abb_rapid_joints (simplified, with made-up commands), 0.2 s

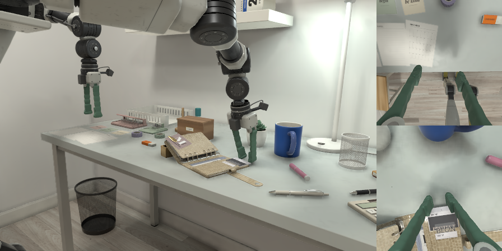R joints 111 25 -108 56 -59 -3 -46, 745 -334 20, 22 -5 -97, -19 -98 0, 30. L joints 131 35 -114 118 -71 2 -13, 480 234 137, 0 0 -100, -9 -100 0, 83. Torso joints 444. Camera -91 -869 346, 70 68 -22, 70 -71 0
T_ROB_R: MoveAbsJ [111.0,25.1,-108.1,55.9,-59.2,-3.3,-45.8], v10, fine, tool0;
T_ROB_R: g_MoveTo 29.8;
T_ROB_L: MoveAbsJ [131.2,34.7,-113.6,118.4,-70.8,1.8,-13.5], v10, fine, tool0;
T_ROB_L: g_MoveTo 82.8;
Set_torso [443.7];

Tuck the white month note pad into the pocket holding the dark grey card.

T_ROB_R: MoveAbsJ [111.1,26.0,-107.8,58.1,-59.5,-4.2,-44.9], v50, fine, tool0;
